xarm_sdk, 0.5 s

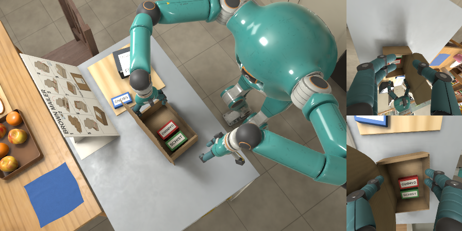R 567 -103 909, 0 0 -100, -100 1 0, 88, tips 0 -53 146, 12 52 147, -12 52 147. L 501 188 991, 37 -29 -88, 92 23 31, 34, tips 0 26 145, 12 -25 146, -12 -25 146. Base. Camera 671 386 2018, -13 -34 -93, -83 55 -8
right.set_servo_cartesian([566.9, -103.4, 909.3, 180.0, 0.1, -90.7])
right.set_gripper_position(595)
right.move_thumb(0.0, -53.3, 145.8)
right.move_index(11.5, 52.0, 146.8)
right.move_middle(-11.5, 52.3, 146.7)
left.set_servo_cartesian([501.2, 188.0, 991.4, 160.7, 20.8, 96.6])
left.set_gripper_position(232)
left.move_thumb(0.0, 26.5, 145.5)
left.move_index(11.5, -25.2, 146.5)
left.move_middle(-11.5, -24.9, 146.3)
base.move(0.0, 0.0, 0.0)

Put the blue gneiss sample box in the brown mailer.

right.set_servo_cartesian([606.1, -214.4, 907.5, 180.0, -0.1, -97.4])
right.set_gripper_position(676)
right.move_thumb(0.0, -59.3, 145.8)
right.move_index(11.5, 58.0, 146.8)
right.move_middle(-11.5, 58.3, 146.7)
left.set_servo_cartesian([501.0, 188.0, 991.1, 160.7, 20.7, 96.7])
left.set_gripper_position(230)
left.move_thumb(0.0, 26.5, 145.6)
left.move_index(11.5, -24.9, 146.5)
left.move_middle(-11.5, -25.1, 146.3)
base.move(-0.2, 0.1, 0.0)
